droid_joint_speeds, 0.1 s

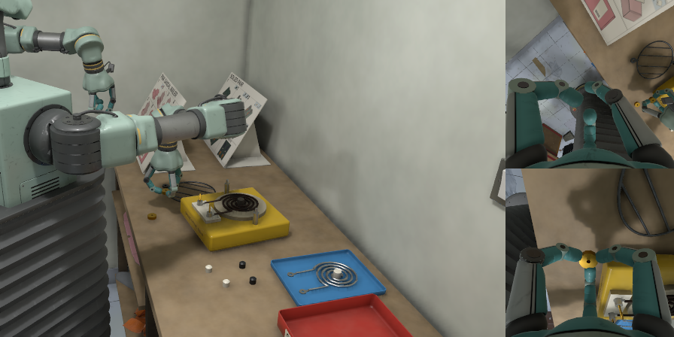R joints 91 23 -108 100 -117 87 -68, 481 -81 60, 0 -1 -100, 49 -87 0, 20, tips 0 -21 132, 15 10 132, -14 9 131. L joints 105 44 -95 107 -123 102 -14, 536 217 238, 26 0 -97, 68 -71 18, 10, tips 0 -1 147, 16 -9 108, -17 -9 108. Torso joints 358. Base. Camera -585 -945 756, 81 44 -40, 50 -86 8

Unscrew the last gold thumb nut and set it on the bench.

[-0.29, -0.32, -0.05, -0.36, -0.13, -0.15, 0.10, 0.97, 0.000, 0.016, -0.010, -0.017, -0.010, -0.005, 0.010, -0.005, -0.005, 0.00, 0.00, 0.00, 0.00, 0.00, 0.00, 0.00, 0.93, 0.000, 0.000, 0.000, 0.000, 0.000, 0.000, 0.000, 0.000, 0.000, 0.000, 0.000, 0.000, 0.00]
